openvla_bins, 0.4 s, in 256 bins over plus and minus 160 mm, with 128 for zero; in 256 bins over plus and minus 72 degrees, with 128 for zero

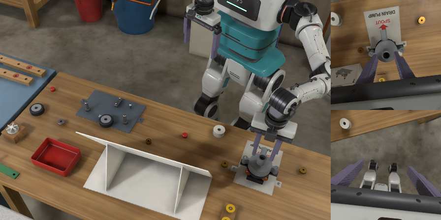R 137 -248 1449, -1 67 74, -71 -53 47, 128. L 328 146 1230, -1 67 74, 92 30 -25, 48. Base. Camera 2002, 1 -67 -74

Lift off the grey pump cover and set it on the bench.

128 128 128 128 128 128 255 129 143 144 128 128 128 96 128 128 128
